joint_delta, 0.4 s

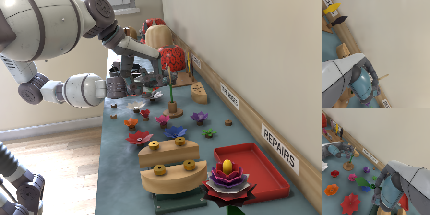R joints 93 63 -87 122 -128 58 -131, 644 -201 195, 0 0 -100, 94 34 0, 0, tips 24 44 133, 27 68 135, 9 54 88. L joints 22 16 -25 101 -52 -8 164, 727 23 137, 55 -83 12, -83 -55 3, 0, tips 25 -47 133, 28 -66 135, 9 -55 81. Torso joints 516. Base. Camera 692 -1054 503, -1 92 -40, 99 -3 -10

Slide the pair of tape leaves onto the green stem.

R501481502495495520518500t500501499i500499500m500500501 L497495505496497506499501t500498499i501503498m500500500 B500500500
